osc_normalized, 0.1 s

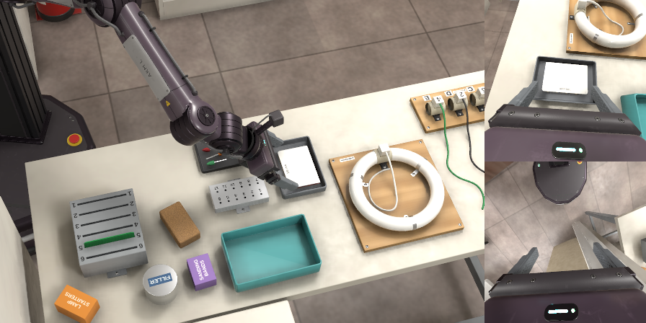R 376 18 262, 0 0 -100, 0 100 0, 110. L 333 840 35, -21 60 -77, 94 33 0, 106. Base. Camera 1220 800 1395, -54 -3 -84, -9 100 2

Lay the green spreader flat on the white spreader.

[0.000, 0.000, 0.000, 0.000, 0.000, 0.000, -1.00, 0.003, -0.002, 0.083, 0.007, -0.013, 0.007, -1.00, 0.000, 0.000, 0.000]
